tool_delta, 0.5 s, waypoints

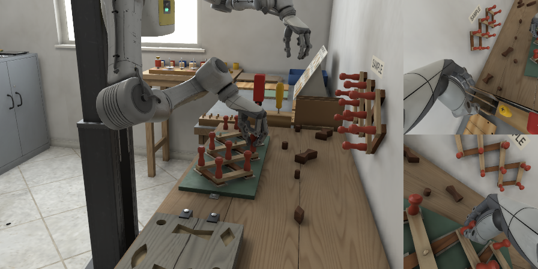R 154 374 1024, 7 100 -4, 91 -8 -40, 5, tips 17 39 134, 25 60 135, 7 60 135, -11 45 65. L 359 167 1430, 0 100 0, -60 0 80, 46, tips 13 -20 134, 26 -82 135, 6 -81 135, -11 -43 71. Camera 1275, 0 33 95, 100 0 0

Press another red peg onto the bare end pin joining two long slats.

R501499511500500500495t499502499i499498499m500499499r500499502 L500500500500500500499t500500500i500500500m500500500r500500499
